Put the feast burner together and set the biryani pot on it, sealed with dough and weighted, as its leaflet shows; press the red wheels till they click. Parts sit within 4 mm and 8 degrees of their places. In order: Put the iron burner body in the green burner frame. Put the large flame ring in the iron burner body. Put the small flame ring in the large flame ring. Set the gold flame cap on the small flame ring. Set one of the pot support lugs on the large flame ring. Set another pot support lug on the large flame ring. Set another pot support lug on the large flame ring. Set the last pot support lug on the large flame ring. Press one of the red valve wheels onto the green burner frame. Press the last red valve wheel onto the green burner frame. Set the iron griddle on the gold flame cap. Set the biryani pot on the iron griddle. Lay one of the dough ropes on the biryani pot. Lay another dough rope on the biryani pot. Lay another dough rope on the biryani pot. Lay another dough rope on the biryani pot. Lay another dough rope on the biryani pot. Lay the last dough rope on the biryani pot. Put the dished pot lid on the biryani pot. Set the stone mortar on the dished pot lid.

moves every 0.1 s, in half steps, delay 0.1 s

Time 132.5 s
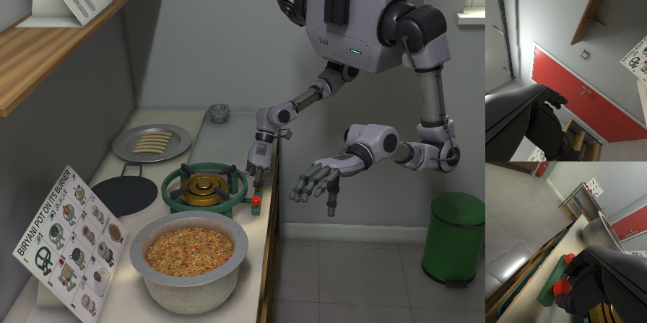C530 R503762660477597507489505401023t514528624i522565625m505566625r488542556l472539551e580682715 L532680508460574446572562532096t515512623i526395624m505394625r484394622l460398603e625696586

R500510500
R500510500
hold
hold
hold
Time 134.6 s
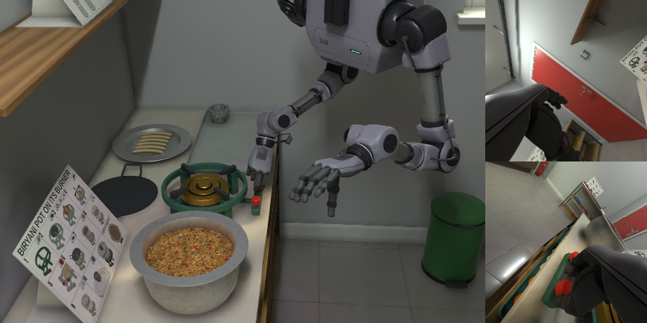C530 R504765660477597506489504401022t515527624i522563624m505564623r488543556l472540551e579682715 L532680508460574447572562532096t515512623i526395624m505394625r484394622l460398603e625696586

Ri500500499m500500499
R499502504t499500500i500501500m500501499
R499478504
R500456503t500498500i500502500m500502500
R499454502t500493500i501507501m500507501r500499503l500499502
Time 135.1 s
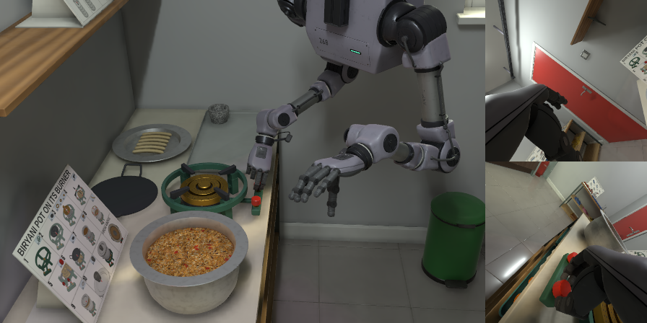C530 R503762660477597507489505401028t515524624i522566624m505567623r488543556l472540551e579682715 L532680508460574446572562532096t515512623i526395624m505394625r484394622l460398603e625696586

R499464502t500492500i501511501m500510502r500498506l500499504
R500482500t500495500i501508501m500507502r500498507l500499504
Rt500499500r500499505l500499505
Rr500499504l500499504
Rl500499503
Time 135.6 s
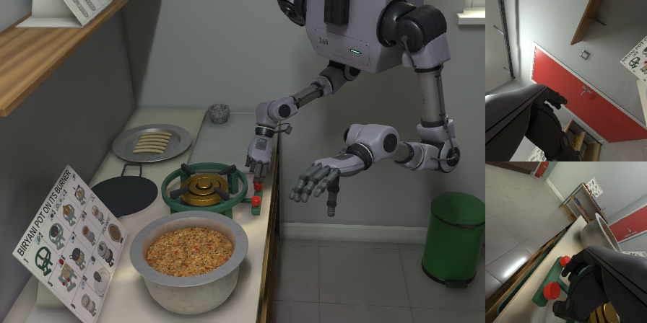C530 R503756660477597507489505401044t515517624i523576625m505576625r489540564l473538558e581680716 L532680508460574446572562532096t515512623i526395624m505394625r484394622l460398603e625696586

Rl500499502
R500500500 Lr500502500
Lr502520501l502508504
Lr504551487l508536505
Lr505561457l512560485
Lr502540448l510551457
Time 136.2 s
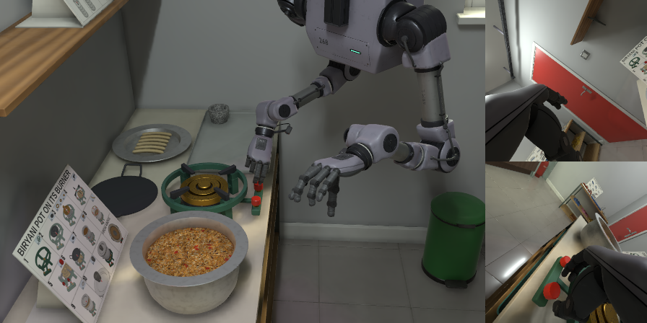C530 R503756660477597507489505401043t515517624i523576625m505576625r489540566l473537559e581680716 L532680508460574447572562532096t515512623i526395624m505394625r487435615l466425610e625696586

Lr500512463l504525456
Lr500501488
Lr500500495l500499491
R500498500 Ll500499496
R500484500
